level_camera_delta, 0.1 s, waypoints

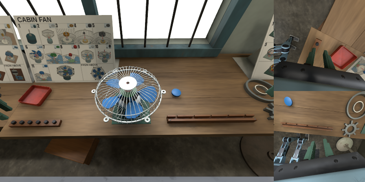R 387 265 211, 0 100 0, 94 0 33, 27. L -483 405 215, 1 100 0, -23 0 97, 27. Base. Head 0 52. Camera 1261, 0 79 62, 100 0 0

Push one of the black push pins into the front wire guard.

R499500500500500500500 L491504498500500500500 B500500500 E501498
